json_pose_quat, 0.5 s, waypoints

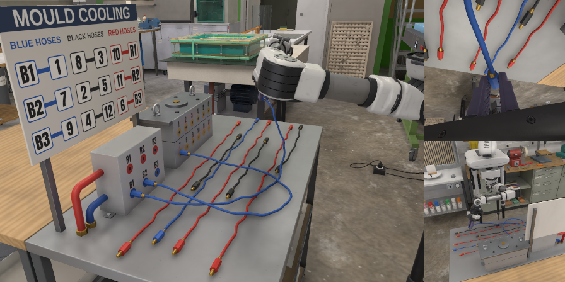R 706 -300 164, 29 -40 -87, 81 58 0, 14. Base. Camera 424 891 489, 35 -85 -38, -93 -38 -2
{"arm": {"position": [0.706, -0.300, 0.164], "rotation": [0.228, 0.441, 0.860, -0.117], "gripper": 0.014}, "base": [0.000, 0.000, 0.000]}

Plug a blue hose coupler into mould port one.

{"arm": {"position": [0.759, -0.186, 0.174], "rotation": [0.245, 0.290, 0.922, -0.075], "gripper": 0.000}}
